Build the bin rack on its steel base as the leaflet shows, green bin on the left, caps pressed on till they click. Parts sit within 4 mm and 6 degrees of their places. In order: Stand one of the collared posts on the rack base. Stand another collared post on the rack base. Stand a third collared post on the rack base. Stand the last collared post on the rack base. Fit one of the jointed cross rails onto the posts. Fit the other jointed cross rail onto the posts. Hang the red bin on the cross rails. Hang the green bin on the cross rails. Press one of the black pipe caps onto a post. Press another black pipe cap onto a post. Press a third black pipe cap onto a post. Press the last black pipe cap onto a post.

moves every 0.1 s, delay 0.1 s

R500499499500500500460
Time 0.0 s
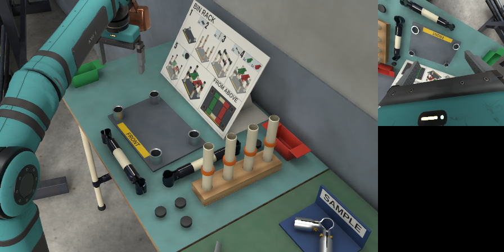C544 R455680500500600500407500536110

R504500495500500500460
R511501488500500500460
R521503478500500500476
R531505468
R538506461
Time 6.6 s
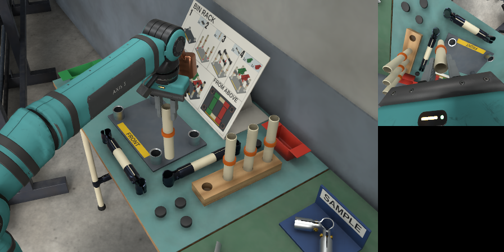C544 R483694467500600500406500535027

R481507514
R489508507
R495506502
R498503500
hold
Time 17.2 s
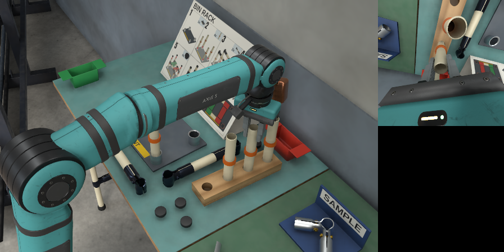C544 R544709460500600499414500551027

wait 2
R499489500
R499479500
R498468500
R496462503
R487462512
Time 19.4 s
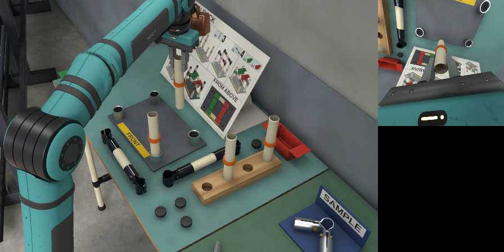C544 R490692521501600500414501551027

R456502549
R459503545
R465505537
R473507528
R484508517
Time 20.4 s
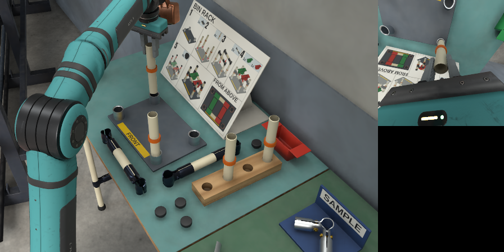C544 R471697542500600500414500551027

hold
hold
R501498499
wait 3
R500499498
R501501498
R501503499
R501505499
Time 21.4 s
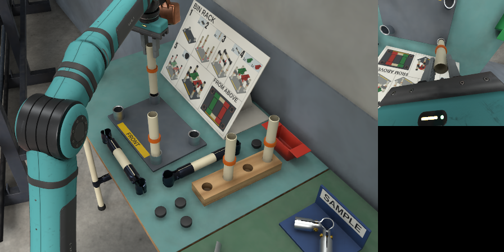C544 R471698542500600500414500551027

R500505499
R500505499
R500505499
R500505499
R500506499
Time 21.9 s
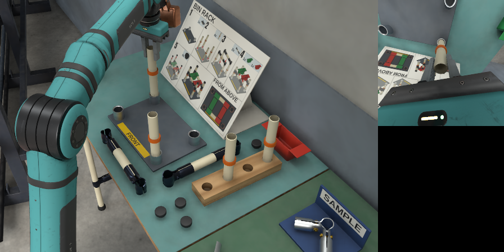C544 R472701542500600500414500551027

R500506499
R500506499
R500505499
R500505499
R500505498
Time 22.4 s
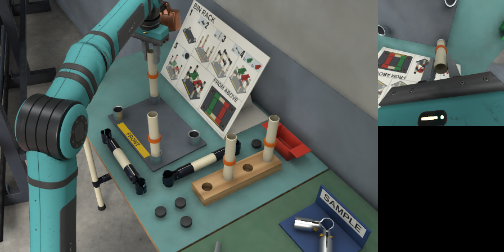C544 R472704542500600500414500551027

R500505498
R500505499
R500505499
R500506499
R500506499
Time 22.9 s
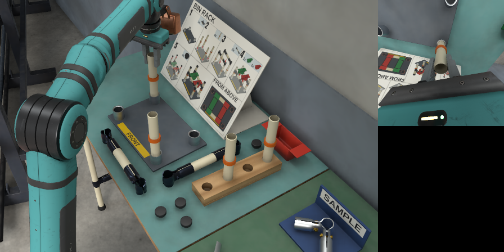C544 R472707542500600500414500551027

R500504499
hold
hold
R500500499500501500514
hold
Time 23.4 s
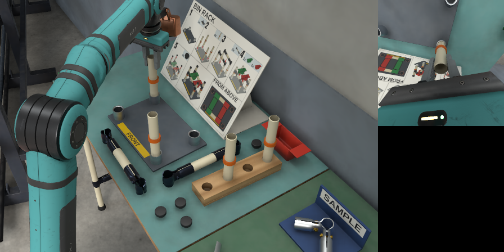C544 R472708542500600500414500552029

hold
hold
R499496499
R500487499
R500476499
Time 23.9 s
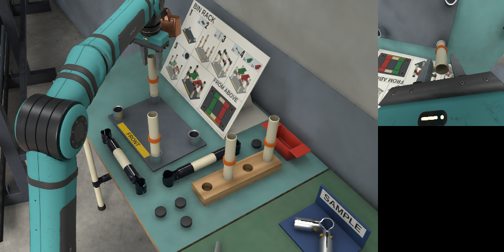C544 R472708542500600500415500552041

R501465498
R505459495500500500514
R515461486
R526468477
R537478467500501500500
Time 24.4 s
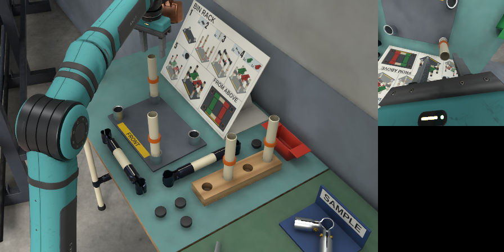C544 R476693538500600500415500552055

R544485461500502500500
R548492458500503499500
R550497457500503499500
R550499458500504499500
R550500457500504500500
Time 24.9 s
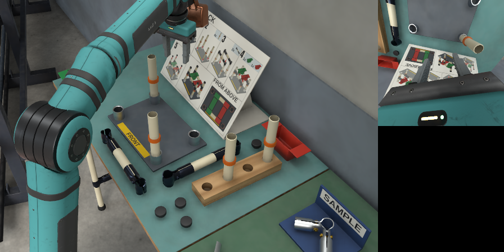C544 R497689521500600500417500556055

R549501458500504500500
R549501457500503500500
R548501457500503499500
R549501457499503499500
R549500457499504499500
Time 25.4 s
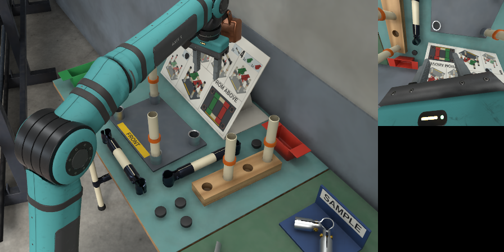C544 R518690502500600500420500560055

R549501458
R548501458500503500500
R548501458500503500500
R548500457500504499500
R548501458500503499500
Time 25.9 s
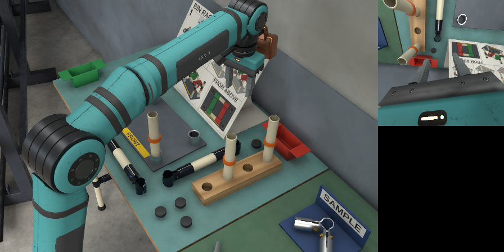C544 R540691484500600500423500564055

R545501460500503499500
R541503464
R533505471
R524507479
R514508487
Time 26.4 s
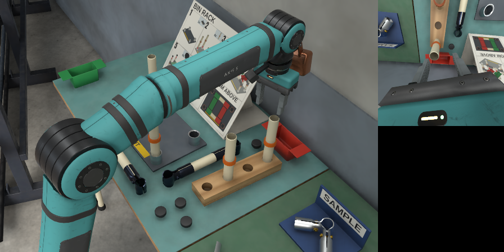C544 R558693470500600500425500566055

R506507493
R501504497
hold
R499499499
hold
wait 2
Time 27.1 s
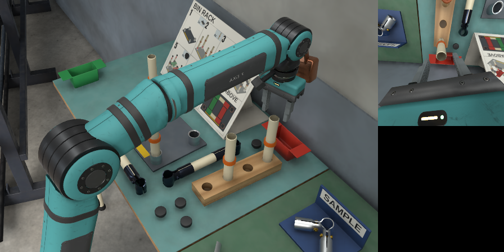C544 R560696468500600500425500566055

hold
R498498500
R497498500
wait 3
R498510500
R498521500500500501500
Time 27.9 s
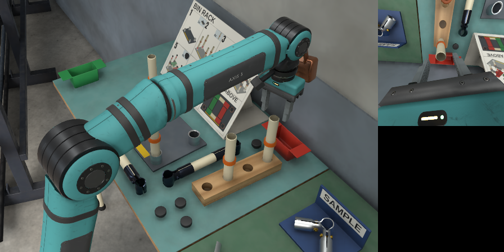C544 R559696468500600500425500566055

R498529500
R499529500
R499522500
R498515499
R498507499
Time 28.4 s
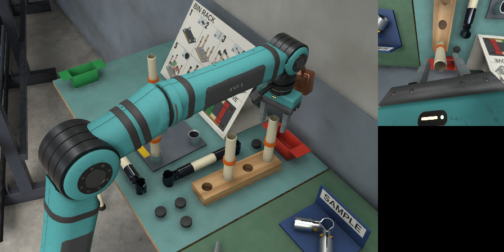C544 R559708469499600500425500566055

hold
hold
R499499500500500500460
R499499500500500500460
R499499500500500500460
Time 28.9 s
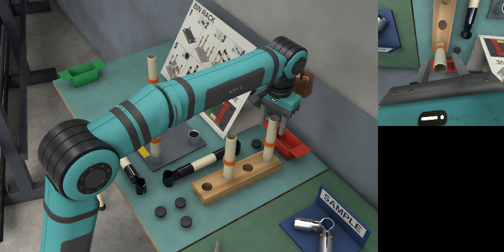C544 R559709469499600500425500566030

R499498499500500500470
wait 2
R499489499
R499479500
R498470500
R495467501
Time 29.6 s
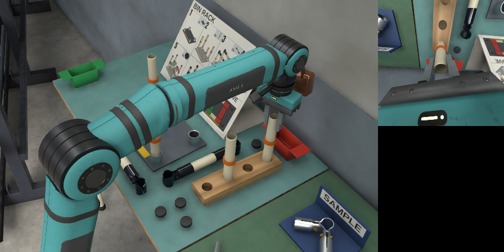C544 R559705469499600500425499566027

R484471506
R470477512
R455485519500500499500
R445491523
R439494525
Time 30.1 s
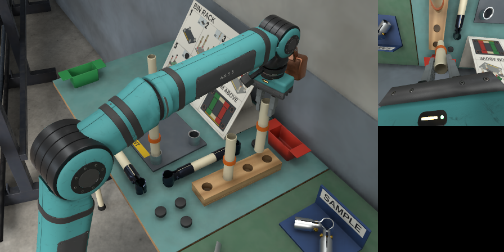C544 R548695473500600500425500566027

R438495526
R438496526
R438496526
R441497525
R445498523
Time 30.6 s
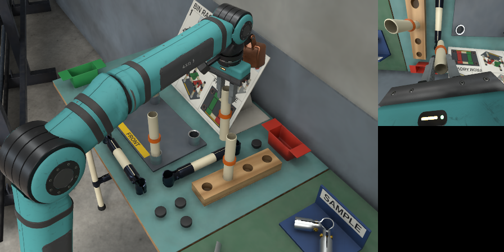C544 R522694485500600500425501566027

R455501518
R465504514
R478506508
R488507504500500500500
R495505501
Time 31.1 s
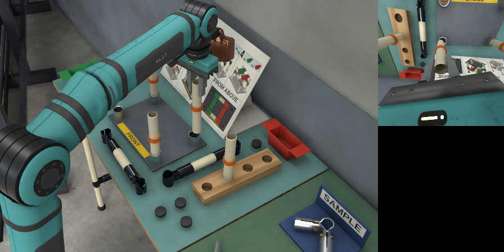C544 R506696492500600500425500566027

hold
hold
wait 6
R500500499
R500502499
R500504499501500501500
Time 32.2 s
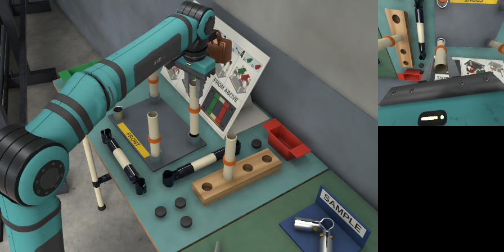C544 R505697492500600500425500566027

R499505500
R499505499
R499505499
R499505499
R499506499
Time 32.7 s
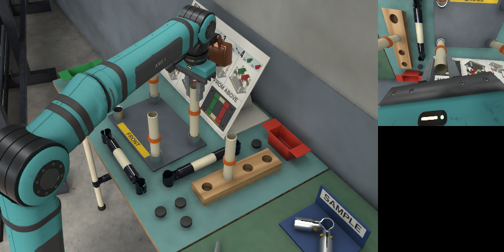C544 R505700492499600501425499566027

R499506500
R499506499
R499505499
R499505499
R499505499
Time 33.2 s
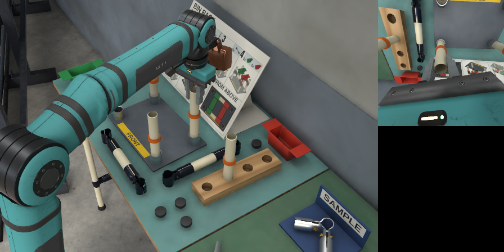C544 R505704492499600501425499566027

R499505500
R499506499
R499506499
R499506499
R499505500
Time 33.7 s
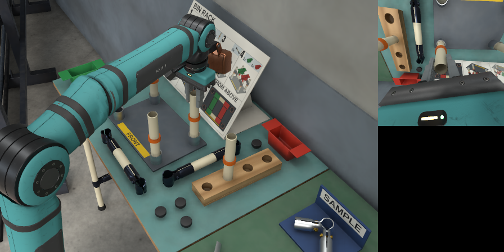C544 R505707492499600501425499566027

R499504500
R499502499
hold
hold
hold
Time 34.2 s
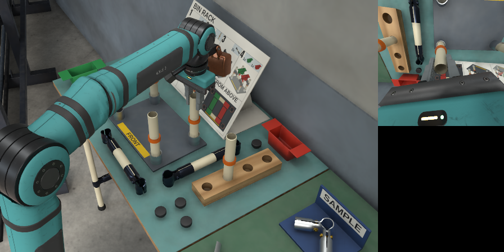C544 R505708492499600501425499566027

R499499500500500500514
hold
hold
R500499499
R500496499
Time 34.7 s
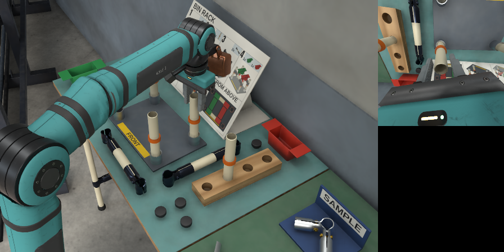C544 R505709492499600501425499566041

R499487499
R499475499
R500462497
R504457492500500499515
R511461480500502499500
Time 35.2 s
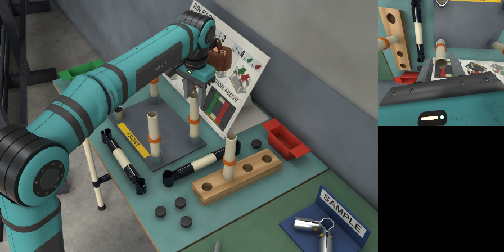C544 R505700492499600501425499566041

R518470467500504500500
R525482454499506500500
R529490447499507500500
R531498443499507499500
R531502443500507499500
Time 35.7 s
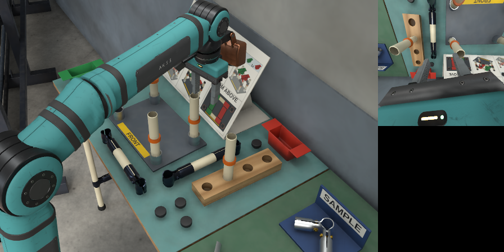C544 R515690475500600500430500571056

R530504446500507499500
R527506452499506500500
R521508462499505500500
R515509472
R508510483
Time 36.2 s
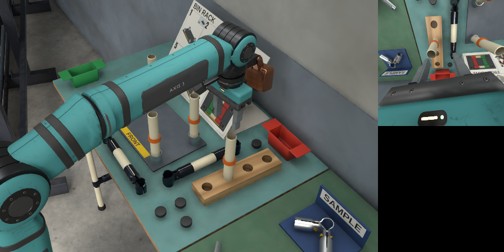C544 R527693454500600500437500577056

R504508491
R500505496
hold
hold
hold
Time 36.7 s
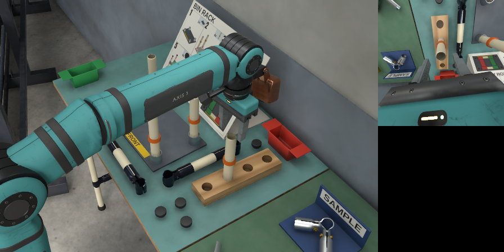C544 R529696451500600500437500578056

hold
hold
hold
R498498500
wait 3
R499510500
R499521500
R499529500
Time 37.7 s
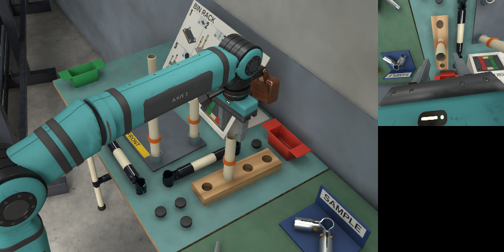C544 R529699451500600500437500578056

R498529499
R498523499
R499516499
hold
R499503499
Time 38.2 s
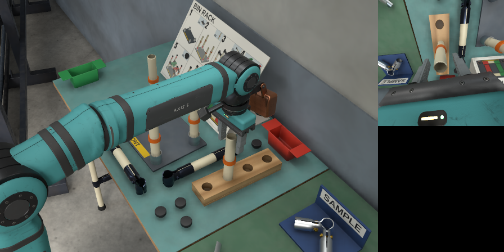C544 R529709451500600500437500578056

hold
R498499499501501500460
R499498500501501500460
R499498500500500500460
hold
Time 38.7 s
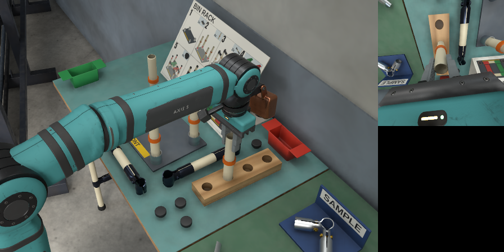C544 R529709451500600500437500578027

hold
hold
R499489499
R499480499
R498471499
R496468501
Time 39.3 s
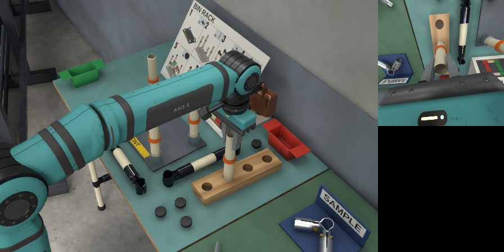C544 R529705451500600500437500578027

R488471508500501499500
R478478517500502499500
R465486527500504500500
R456491534501507500500
R451495538501510500500
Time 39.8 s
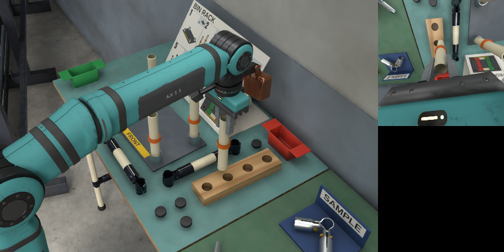C544 R521696458500600500440501580027

R449496540501512500500
R449497540500513500500
R449498541500514500500
R449498540500514500500
R449498540501514500500
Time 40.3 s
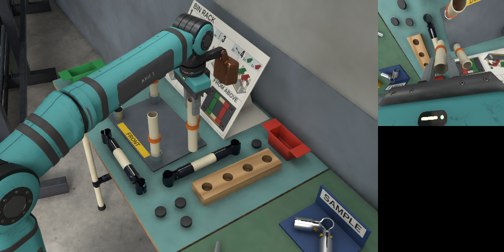C544 R499695476501600500455501590027

R449497540501514500500
R449497540501514501500
R450497541500514501500
R450498541500514501500
R450498541500514500500
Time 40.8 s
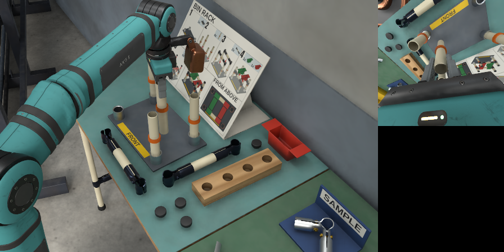C544 R477694493501600500475500597027

R449498540500514500500
R449497539500514500500
R450498540501513500500
R453498537501511500500
R457500534501508500500
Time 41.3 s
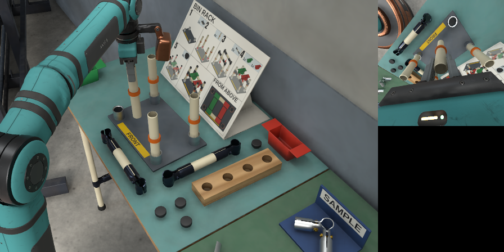C544 R455694511501600500496500600027

R465503527500505501500
R474506520
R484507512
R492506506
R497504502
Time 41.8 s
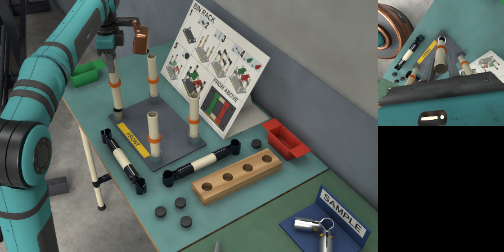C544 R442696522501600500502500600027

hold
hold
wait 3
R501499498
R502499498
hold
